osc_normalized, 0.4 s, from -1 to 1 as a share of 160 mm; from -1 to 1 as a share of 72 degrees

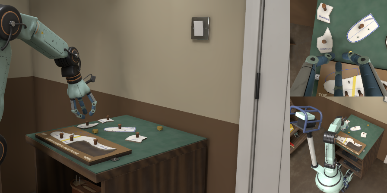R 446 141 78, 34 4 -94, -33 -93 -16, 22, tips 0 -19 146, 16 10 147, -16 9 147. Base. Camera -320 -1043 414, 67 72 -19, 73 -68 0

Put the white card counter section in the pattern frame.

[0.171, 0.306, -0.104, 0.001, 0.010, 0.005, 0.69, 0.000, 0.000, 0.000, 0.000, 0.000, 0.000, 0.000, 0.000, 0.000, 0.000, 0.000, 0.000]
